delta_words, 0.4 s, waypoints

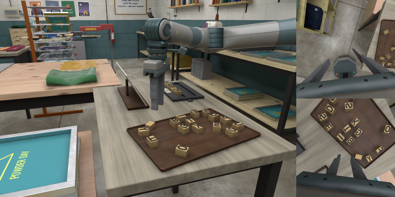R 33 291 711, 1 100 0, -43 0 -90, 41. L 364 142 316, 0 100 0, -64 0 77, 128. Base. Camera 361, 0 35 94, 100 1 0

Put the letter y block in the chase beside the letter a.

R left 43 down 12 near 86 cw 43 L right 0 B500500500
